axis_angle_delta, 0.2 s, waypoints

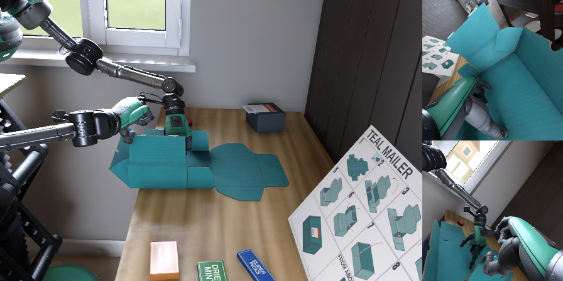R 415 -39 1017, 31 59 -74, 35 65 67, 27, tips 17 18 106, 16 76 107, 6 43 74, -10 40 66, -22 39 60. L 492 89 854, 1 -1 -100, -20 98 -1, 67, tips 15 10 122, 15 -100 125, 6 -44 74, -10 -40 66, -21 -39 60. Base. Camera 563 -953 1419, 4 90 -43, 100 -2 5

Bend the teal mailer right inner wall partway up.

right position: 0.5 -1.2 1.6; rotation: -0.59 0.64 0.49 5.1; gripper: 2.7; thumb: 0.0 -0.1 0.0; index: 0.0 0.0 0.0; middle: 0.1 -0.1 0.0; ring: 0.0 0.0 0.0; little: 0.0 0.0 0.0
left position: -0.2 0.2 -0.7; rotation: 0.77 0.64 0.03 0.7; gripper: 5.2; thumb: 0.1 -0.2 0.1; index: 0.1 0.9 0.2; middle: 0.0 0.0 0.0; ring: 0.0 0.0 0.0; little: 0.0 0.0 -0.1
base: 0.0 0.0 0.0
